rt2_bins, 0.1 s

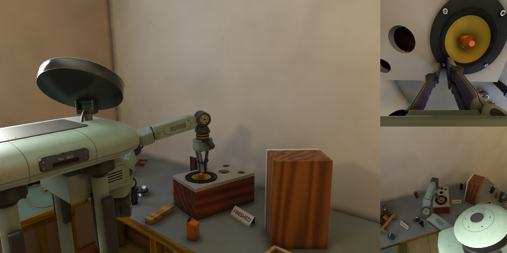R 787 89 174, 0 1 -100, -97 24 0, 14. Base. Camera -331 -899 701, 71 67 -21, 69 -73 -3

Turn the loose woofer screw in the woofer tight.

0 127 128 128 128 127 172 226 128 128 128
